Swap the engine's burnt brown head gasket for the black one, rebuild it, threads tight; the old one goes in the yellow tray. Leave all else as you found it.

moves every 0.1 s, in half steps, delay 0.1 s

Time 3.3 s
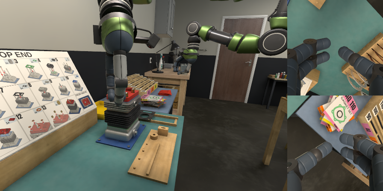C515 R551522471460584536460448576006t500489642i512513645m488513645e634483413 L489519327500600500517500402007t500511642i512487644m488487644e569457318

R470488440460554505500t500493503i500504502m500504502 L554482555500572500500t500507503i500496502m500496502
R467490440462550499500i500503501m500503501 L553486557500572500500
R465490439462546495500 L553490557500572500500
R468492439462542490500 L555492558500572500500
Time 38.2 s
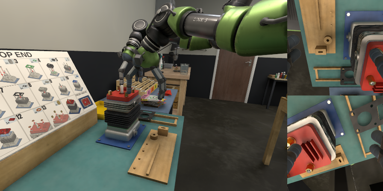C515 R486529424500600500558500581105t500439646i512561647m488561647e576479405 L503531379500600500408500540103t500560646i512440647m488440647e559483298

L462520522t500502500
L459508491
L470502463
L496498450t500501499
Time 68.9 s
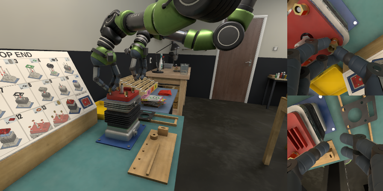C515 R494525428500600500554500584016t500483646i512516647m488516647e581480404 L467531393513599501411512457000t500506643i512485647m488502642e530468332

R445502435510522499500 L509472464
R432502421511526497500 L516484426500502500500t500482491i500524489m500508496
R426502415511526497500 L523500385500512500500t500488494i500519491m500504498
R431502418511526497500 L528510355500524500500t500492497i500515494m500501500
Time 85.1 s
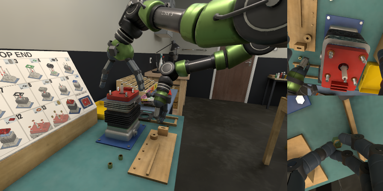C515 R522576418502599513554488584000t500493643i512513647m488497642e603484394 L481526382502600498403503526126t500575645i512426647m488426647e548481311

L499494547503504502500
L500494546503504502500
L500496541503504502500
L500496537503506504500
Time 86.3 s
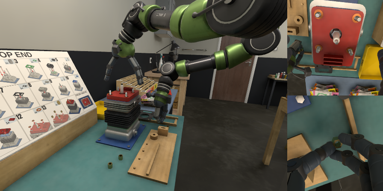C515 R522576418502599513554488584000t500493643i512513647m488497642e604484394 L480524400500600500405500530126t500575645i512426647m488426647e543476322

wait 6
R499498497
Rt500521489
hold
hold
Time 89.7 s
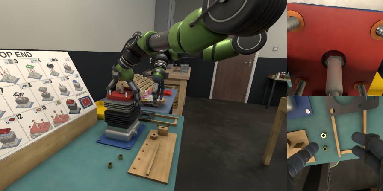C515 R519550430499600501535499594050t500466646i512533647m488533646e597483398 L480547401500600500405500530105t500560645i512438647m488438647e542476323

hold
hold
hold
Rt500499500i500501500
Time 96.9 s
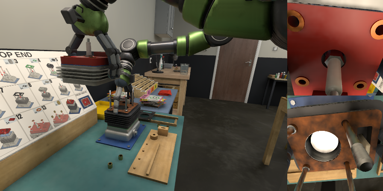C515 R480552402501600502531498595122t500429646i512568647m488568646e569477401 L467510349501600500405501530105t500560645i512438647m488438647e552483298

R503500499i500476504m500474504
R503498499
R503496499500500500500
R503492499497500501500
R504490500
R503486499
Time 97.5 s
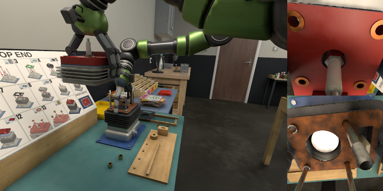C515 R480552401501600501531499595121t500430646i512568647m488568646e569477401 L467510349501600500405501530105t500560645i512438647m488438647e552483298

R503482499
R503478499
R504474500
R504470500
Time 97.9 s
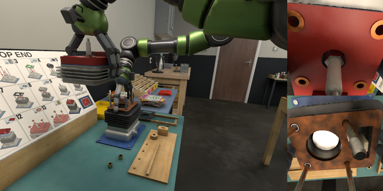C515 R480549401500600500531500595121t500430646i512568647m488568646e570477401 L467510348501600500405500530105t500560645i512438647m488438647e552483298

R503468499
R503474499
hold
hold
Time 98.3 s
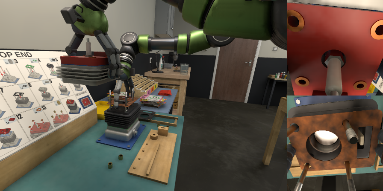C515 R481545401500600500531500595121t500430646i512568647m488568646e570477401 L467510349501600500405501530105t500560645i512438647m488438647e552483298

hold
hold
R502480501
R503460499
R503440499499498502500
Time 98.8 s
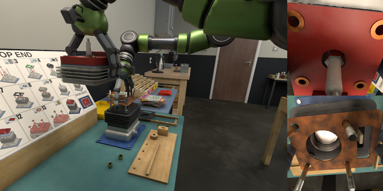C515 R480543401500600500531500595121t500430646i512568647m488568646e570478400 L467510349501600500405501530105t500560645i512438647m488438647e552483298

R503428499
R503420499
R503420504
R505428524
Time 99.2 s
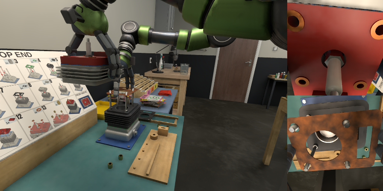C515 R480532401500600500530500595121t500430646i512568647m488568646e571478400 L467510349501600500405501530105t500560645i512438647m488438647e552483298

R507438550
R509452583
R510464609
R512474626502502501500
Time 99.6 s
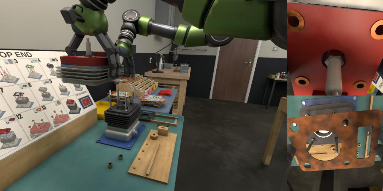C515 R481522410499600500530500595121t500430646i512568647m488568646e569477404 L467510348501600500405501530105t500560645i512438647m488438647e552483298

R513480633503502504500
R510480634502504508500
R504482633503504511500
R483482628503506515500
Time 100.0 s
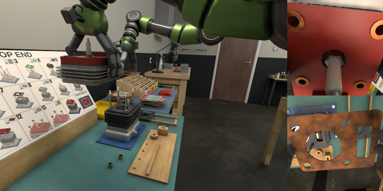C515 R482519429498600500531500595121t500430646i512568647m488568646e567475410 L467510349501600500405501530105t500560645i512438647m488438647e552483298

R459482619505506516500
R430484601505508516500
R407486581506508517500
R388486561506508517500
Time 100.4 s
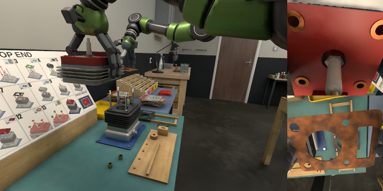C515 R474517451488599502535502594121t500430646i512568647m488568646e559468422 L467510349501600500405500530105t500560645i512438647m488438647e552483298

R381488548506506517500
R385488539505506519500t500529504i500475504m500473504
R396488531505506519500
R414490523505508519500
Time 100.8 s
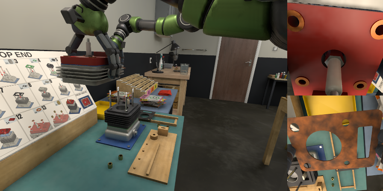C515 R457516459480598505538503593121t500430646i512568647m488568646e549459427 L467510349501600500405501530105t500560645i512438647m488438647e552483298

R431490517506506517500
R458494509504504514500t500527505i500476504m500474504
hold
hold
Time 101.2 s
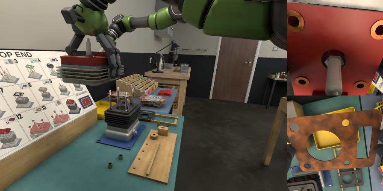C515 R443515464471595509541504591121t500430645i512568647m488568646e541450431 L467510349501600500405501530105t500560645i512438647m488438647e552483298

Rt500526505i500477504m500475504
hold
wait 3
R505496496
hold
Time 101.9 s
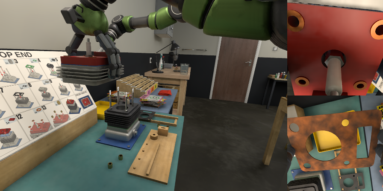C515 R443514464470595509541504591121t500430645i512568647m488568647e541450431 L467510349501600500405501530105t500560645i512438647m488438647e552483298

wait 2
R504496497
R504502497 L503496499
R504510497e494506503 L503506499e494514503
R504524497e495520502 L503518499e494528503
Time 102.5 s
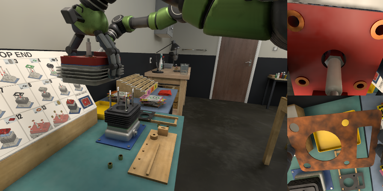C515 R443515463470595509541504591121t500430645i512568647m488568647e541450430 L467510349501600500405501530105t500560645i512438647m488438647e552483298

R504536497e495536502 L503532499e493542505
R503548499e494542503 L503542499e494550503
R503558499e494544503 L503554499e496554503
R503560499e494546503 L503554499e496554503
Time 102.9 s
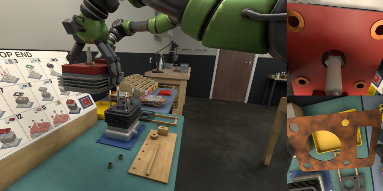C515 R443520463470595509541504591121t500430645i512568647m488568647e541456430 L467516349501600500405501530105t500560645i512438647m488438647e552489298

R504560497e494546503 L504554497e496554503
R504556497e495546502 L504548497e496554503
R504550497e495548502 L504544497e494554503
R504550497e495550502 L503544499e493554505
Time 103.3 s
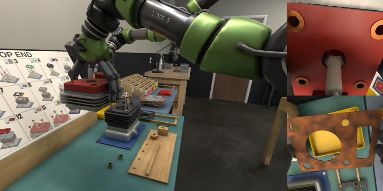C515 R443532463470595509541504591121t500430645i512568647m488568647e541467431 L467528349501600500405501530105t500560645i512438647m488438647e553500298

R504550497e495550502 L503544499e493556505
R505554498e495550502 L503548499e494556503
R505554498e495550502 L503548499e494554503
R505552498e495548502 L501546498e494554503
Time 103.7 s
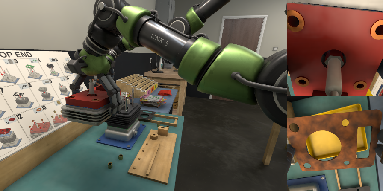C515 R443541463470595509541504591121t500430645i512568647m488568647e541476431 L467537349501600500405500530105t500560645i512438647m488438647e552509298

R504552497e495548502 L503546499e494554503
R504552497e495548502 L503546499e494554503
R504550497e495548502 L503546499e494554503
R504550497e495548502 L501544498e494554503
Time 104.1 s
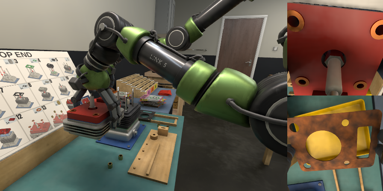C515 R443550463470595509541504591121t500430645i512568647m488568647e541485431 L467546349501600500405501530105t500560645i512438647m488438647e552518298

R504550497e495548502 L501544498e494554503
R504550497e495548502 L503544499e494554503
R504550497e495548502 L503544499e495554504
R503550499e495548502 L503544499e495554504
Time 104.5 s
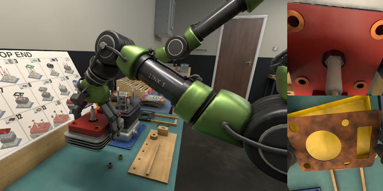C515 R443559463470595509541504591121t500430645i512568647m488568647e541494431 L467555349501600500405500530105t500560645i512438647m488438647e552527298

R503548499e495550502 L503542499e494554503
R503542499e497552501 L503536499e492554507
R504530497e497542501 L503524499e492544507
R504518497e497526501 L501512498e494528503
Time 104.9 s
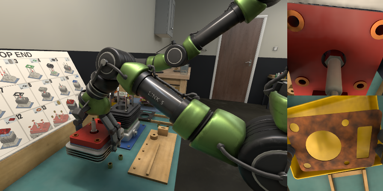C515 R443568463470595509541504591121t500430645i512568647m488568647e541503431 L467563349501600500405501530105t500560645i512438647m488438647e552536298

hold
hold
hold
R504500497 L503492499
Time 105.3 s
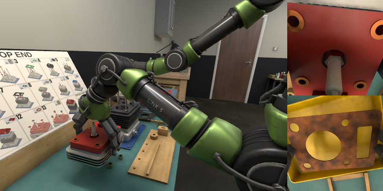C515 R443569463470595509541504591121t500430645i512568647m488568647e541505430 L467565349500600500405500530105t500560645i512438647m488438647e552538298

R506514494503492499500 L503492499
R507530488505484498500
R509540484506478497500
R510542483508478498500
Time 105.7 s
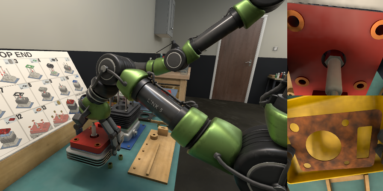C515 R443573462470595509534502594121t500430645i512568647m488568647e540503431 L467565349501600500405501530105t500560645i512438647m488438647e552538298

R509536489505484498500
R507530492t500520504i500482503m500481503
Rt500507502i500494502m500494502
Rt500499500i500501500m500501500
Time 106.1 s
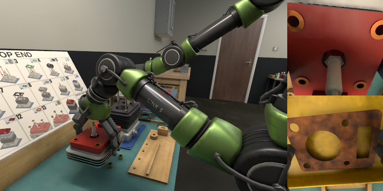C515 R444579461471595509528499596122t500429645i512568647m488568647e538501431 L467565349501600500405501530105t500560645i512438647m488438647e552538298

Rt500498500i500502500m500502500
Rt500497500i500503500m500503500
Rt500497500i500504500m500504500
Rt500493498i500508498m500508498
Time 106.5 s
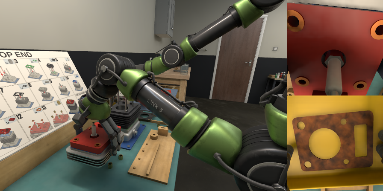C515 R444580461471595509528499596126t500425645i512572647m488572646e538500431 L467565349501600500405501530105t500560645i512438647m488438647e552538298

Rt500495498i500506497
hold
Rm500502499
Ri500502499
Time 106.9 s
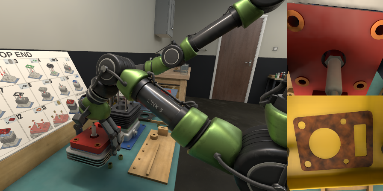C515 R444580461471595509528499596126t500420643i512578644m488578644e538500431 L467565349501600500405501530105t500560645i512438647m488438647e552538298

R504484497
R505470498i500501500 Lt500450494i500541498m500541498
R511448497501500498500
R522430494499500497500
R557430488498500495500
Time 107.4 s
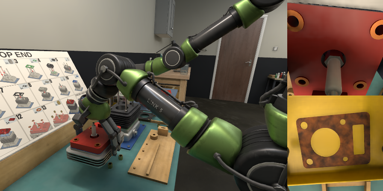C515 R444574461471595509528499596126t500420643i512579644m488579644e540505430 L467565349501600500405501530105t500559645i512437647m488437647e552538298

R597440483498500492500
R634462477497502489500
R655478472496502486500
R666492469496502486500
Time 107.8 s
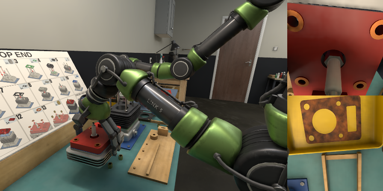C515 R459566458475596508528499596126t500420643i512579644m488579644e555519424 L467565349501600500405501530105t500559645i512437647m488437647e552538298

R668496470494502485500
R662500472494502485500
R653500473496502486500
R633508476497504489500
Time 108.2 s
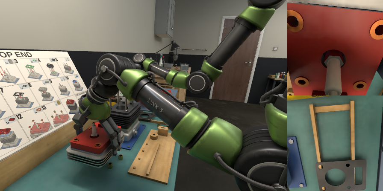C515 R486565453482598506529499596126t500420643i512579644m488579644e572530416 L467565349501600500405501530105t500559645i512437647m488437647e552538298

R613518478498508492500
R579530485497506494500
R550536489497502494500
R525528496
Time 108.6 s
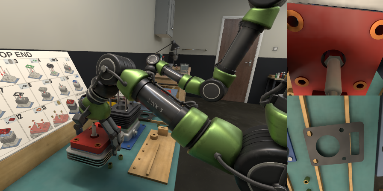C515 R503568450486599505532500595126t500420643i512579644m488579644e582535411 L467565349501600500405500530105t500559645i512437647m488437647e552538298

R511516497
R505506498
R504500497501500498500
hold
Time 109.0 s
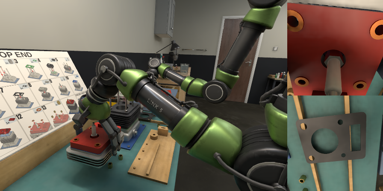C515 R505571449488599504532500595126t500420643i512579644m488579644e583535410 L467565349501600500405501530105t500559645i512437647m488437647e552538298

R503498499
hold
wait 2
R500500500
hold
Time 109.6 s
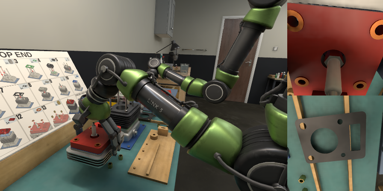C515 R505571449489599505532499595126t500420643i512579644m488579644e583535410 L467565349501600500405501530105t500559645i512437647m488437647e552538298

hold
hold
R504514497498498495500
R504528493495496488500
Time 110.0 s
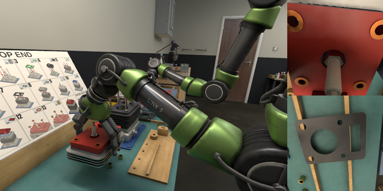C515 R505572449489599504532499595126t500420643i512579644m488579644e582535411 L467565349501600500405501530105t500559645i512437647m488437647e552538298

R505540491494496483500
R503540490495496481500
R504534493
R503524495
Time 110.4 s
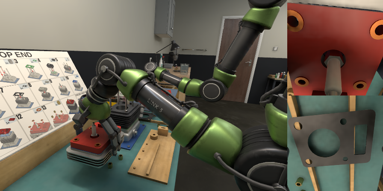C515 R505579448499600501529499596126t500420643i512579644m488579644e579534412 L467565349501600500405501530105t500559645i512437647m488437647e552538298

R504514497
hold
hold
Rt500504502i500495502m500495502
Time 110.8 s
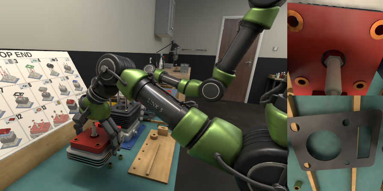C515 R506581448500600501529499596126t500420643i512579644m488579644e579534412 L467565349501600500405500530105t500559645i512437647m488437647e552538298

Rt500512503i500487503m500487503
Rm500488502
Rt500505502i500496502m500496502
Rt500507503i500496502m500496502
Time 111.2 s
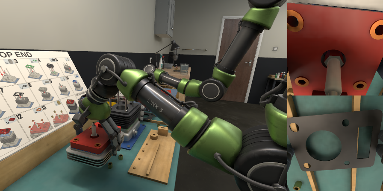C515 R505581448500600501529499596125t500428645i512570646m488570646e579534412 L467565349501600500405501530105t500559645i512437647m488437647e552538298

Rt500513504i500491503m500491503
Rt500515504i500488503m500488503
R502494501m500488503
R502488501
R503478499
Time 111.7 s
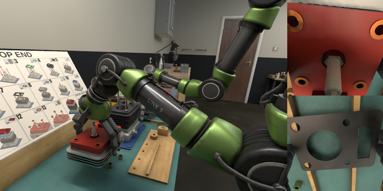C515 R505580448500600501529499596122t500430646i512570647m488569647e579534412 L467565349501600500405501530105t500559645i512437647m488437647e552538298

R503472499502502501500
R503476499
hold
hold
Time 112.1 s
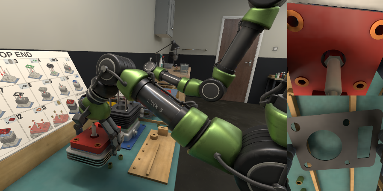C515 R506577448499600501530499595122t500430646i512570647m488569647e579534412 L467565349501600500405501530105t500559645i512437647m488437647e552538298

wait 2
R501496498 L503488499
R502488497e497490501 L503482499e496490503
R502476497e497478501 L503470499e496478503
R503464499e497464501 L503458499e496464503
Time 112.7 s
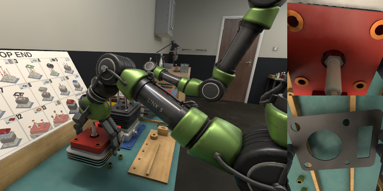C515 R505576448500600501530499595122t500430646i512570647m488569647e579532412 L467564349501600500405501530105t500559645i512437647m488437647e552537298

R503452499e496454503 L503444499e496454503
R503440499e496448503 L503434499e494448503
R503432499e495444504 L501426498e492444507
R503436499e496444503 L501428498e493444505
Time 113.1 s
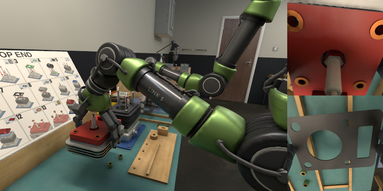C515 R505568448499600501530499595122t500430646i512570647m488569647e579525412 L467556349500600500405500530105t500559645i512437647m488437647e551529298

R503440499e496444503 L501432498e494444503
R503444499e496444503 L503436499e496444503
R503442499e496444503 L503436499e496444503
R503442499e496444503 L503434499e496444503
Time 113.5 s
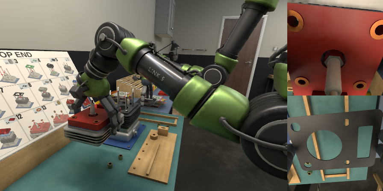C515 R506558448500600501530499595122t500430646i512570647m488569647e579516412 L467546349501600500405500530105t500559645i512437647m488437647e551520298

R504444497e497444501 L503438499e496444503
R502444497e497444501 L503436499e496444503
R502442497e496444503 L503436499e496444503
R501444498e496444503 L504436497e496444503
